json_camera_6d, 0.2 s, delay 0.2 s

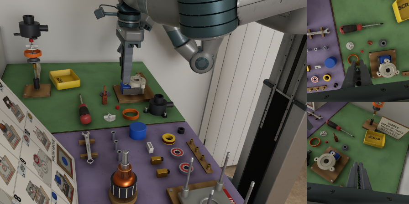R -127 -206 1077, -50 86 8, -64 -43 63, 5. L -89 -79 860, -11 87 48, -30 -49 82, 13. Base. Camera 484, 10 -87 -48
{"right": {"position": [-0.127, -0.206, 1.077], "rotation": [-0.583, -0.264, -0.769, -0.639, -0.435, 0.634], "gripper": 0.005}, "left": {"position": [-0.089, -0.079, 0.860], "rotation": [-0.947, 0.058, -0.315, -0.302, -0.490, 0.818], "gripper": 0.013}, "base": [0.000, 0.000, 0.000]}

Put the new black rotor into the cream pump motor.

{"right": {"position": [-0.069, -0.180, 0.993], "rotation": [-0.271, -0.213, -0.939, -0.907, -0.268, 0.323], "gripper": 0.000}, "left": {"position": [-0.057, -0.079, 0.840], "rotation": [-0.948, 0.066, -0.310, -0.303, -0.484, 0.821], "gripper": 0.000}, "base": [0.000, 0.000, 0.000]}
